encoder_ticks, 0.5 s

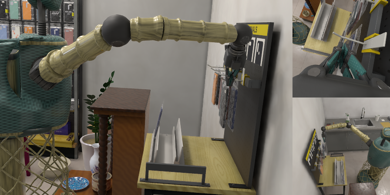R joints 136 51 33 62 -29 -81 103, 843 -571 493, 17 47 -87, 94 -34 -1, 1. Torso joints 740. Base. Camera 96 -1779 717, 28 93 -23, 96 -28 5
3600,2632,2424,2752,1718,1125,3225,1,740,0,0,2048

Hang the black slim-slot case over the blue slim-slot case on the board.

3579,2620,2429,2721,1728,1125,3209,16,740,0,0,2048
